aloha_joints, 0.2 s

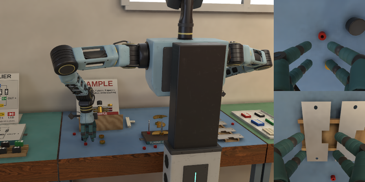R joints 71 65 -100 100 -104 65 39, 434 -320 58, 0 0 -100, -100 -1 0, 50, tips 19 -33 131, 19 33 131, -19 33 131, -19 -33 131. L joints 79 111 -126 128 -113 52 7, 206 401 45, -2 -9 -100, 97 -26 0, 25, tips 19 21 131, 19 -21 131, -19 -21 131, -19 20 131. Torso joints 756. Base. Camera -1211 458 666, 95 -19 -26, -19 -98 2
[1.379, 1.944, -2.200, 2.240, -1.978, 0.901, 0.125, 0.22, 0.019, 0.021, 0.131, 0.019, -0.021, 0.131, -0.019, -0.021, 0.131, -0.019, 0.020, 0.131, 1.241, 1.130, -1.743, 1.751, -1.812, 1.136, 0.679, 0.45, 0.019, -0.033, 0.131, 0.019, 0.033, 0.131, -0.019, 0.033, 0.131, -0.019, -0.033, 0.131, 0.756, 0.000, 0.000, 0.000]

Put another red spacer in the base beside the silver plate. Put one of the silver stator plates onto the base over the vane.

[1.382, 1.912, -2.213, 2.210, -1.973, 0.881, 0.130, 0.22, 0.019, 0.020, 0.131, 0.019, -0.021, 0.131, -0.019, -0.020, 0.131, -0.019, 0.021, 0.131, 1.233, 1.114, -1.745, 1.724, -1.811, 1.124, 0.670, 0.45, 0.019, -0.033, 0.131, 0.019, 0.034, 0.131, -0.019, 0.032, 0.131, -0.019, -0.033, 0.131, 0.756, 0.000, 0.000, 0.000]
